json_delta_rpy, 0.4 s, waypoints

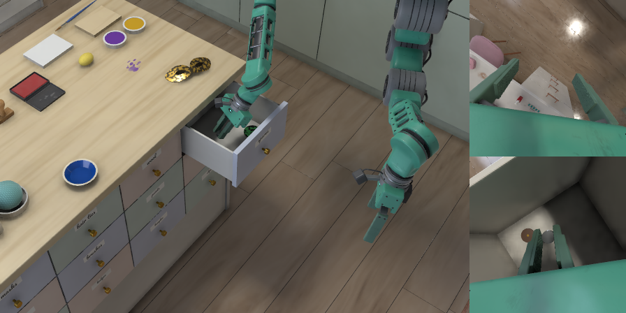R 221 -242 71, 47 -28 -83, -35 -93 12, 20. L 475 406 433, 22 -10 -97, -91 -37 -17, 104. Base. Camera 1396 652 1694, -53 -37 -76, -59 80 2

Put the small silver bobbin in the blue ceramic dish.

{"right": {"position": {"x": 94.1, "y": -10.6, "z": 121.9}, "rotation": {"roll": -1.1, "pitch": -0.1, "yaw": -6.6}, "grip": 0.12}, "left": {"position": {"x": -0.3, "y": 0.0, "z": -0.1}}, "base": {"forward": -0.1, "left": 0.2, "turn_left": 0.0}}
